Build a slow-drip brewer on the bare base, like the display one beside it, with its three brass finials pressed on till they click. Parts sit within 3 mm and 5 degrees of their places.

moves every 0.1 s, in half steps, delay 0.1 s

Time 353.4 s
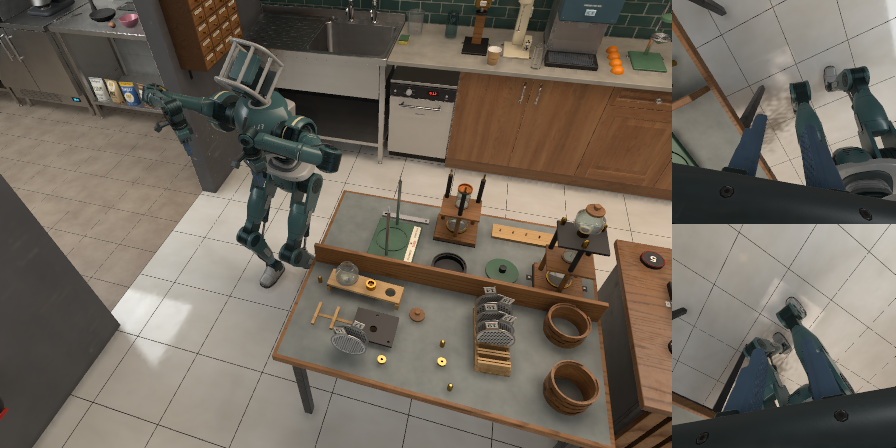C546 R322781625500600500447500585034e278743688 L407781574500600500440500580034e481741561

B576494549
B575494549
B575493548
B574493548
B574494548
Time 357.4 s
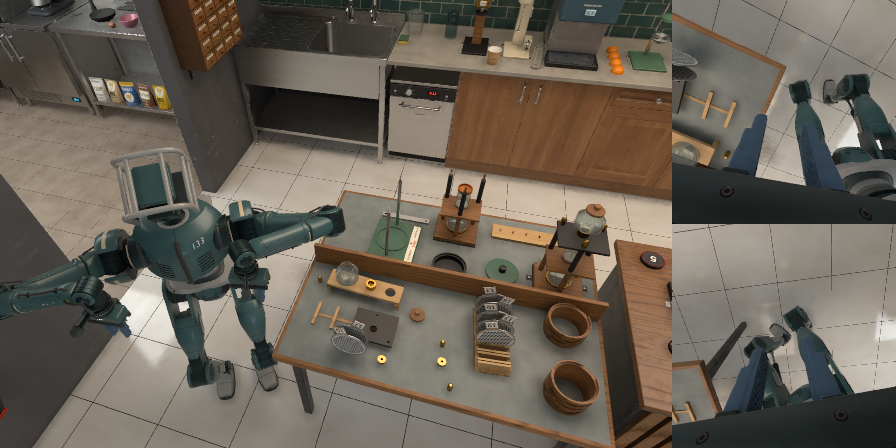C546 R330781410500600500401500516034e257743414 L425781440500600500400500508034e485741484

B516483537
B518482541
B520480546
B522478550
B523476554
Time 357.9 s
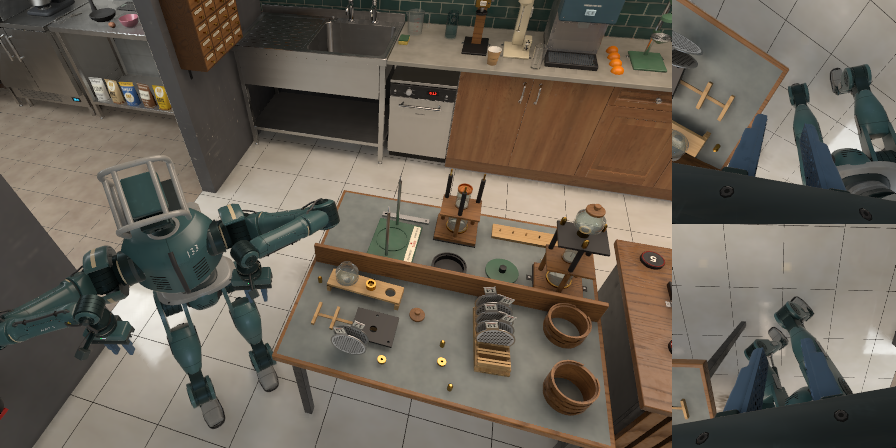C546 R338781395500600499400500500034e264743389 L428781439500600500400500492034e480741492

B525475557
B526473560
B528472564
B530471567
B531470570
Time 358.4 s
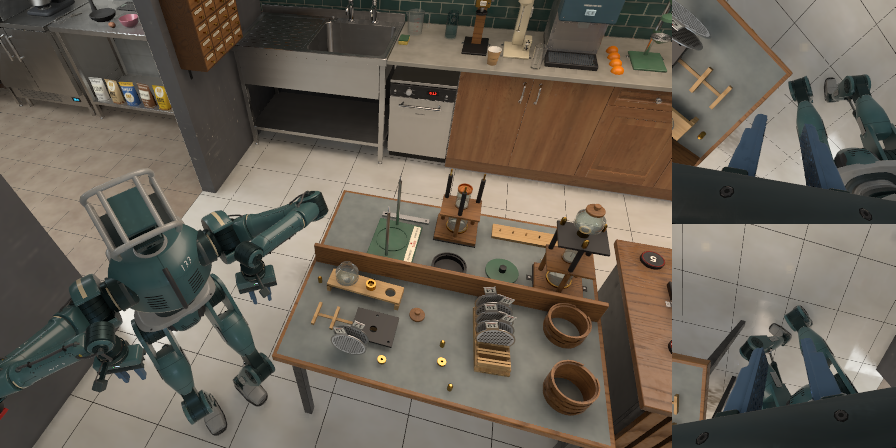C546 R354781375500600500403500478034e283743354 L431781439500600500405500470034e470741502

B532468573
B533467576
B534466578
B535466579
B536465581
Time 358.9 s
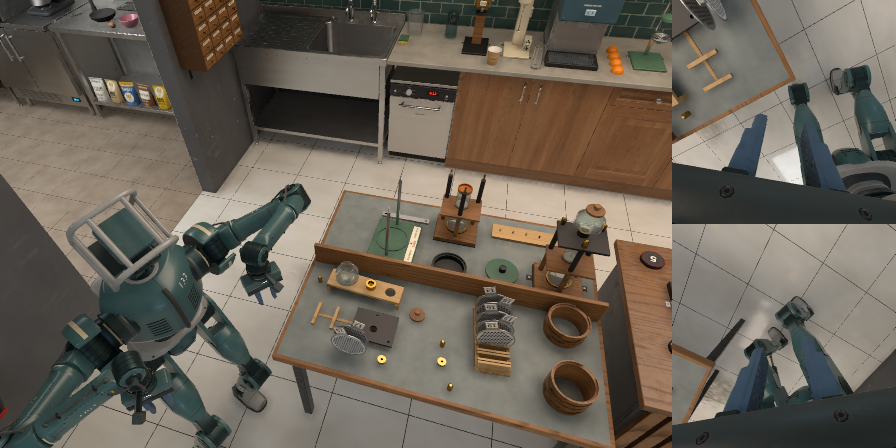C546 R379781356500600500413500451034e316743316 L435781439500600500417500444034e455741510

B537464583
B538464584
B538464585
B538463586
B538463586
